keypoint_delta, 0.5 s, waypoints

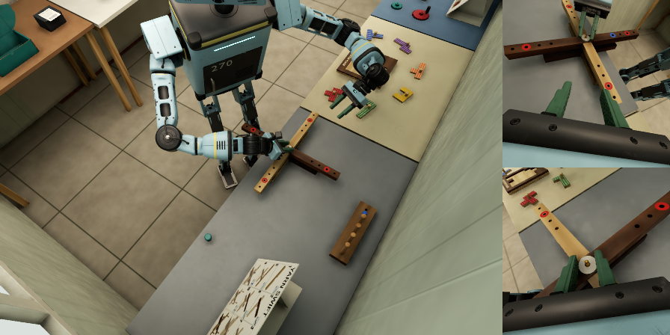R 117 1160 779, 74 57 35, 43 -1 -90, 28. L 319 1075 896, -69 64 -33, -42 0 91, 48. Base. Camera 1240, -3 86 50, 100 4 0

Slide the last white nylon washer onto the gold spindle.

R500500500492499516507499483 L500500500500500500500500500 B500500500
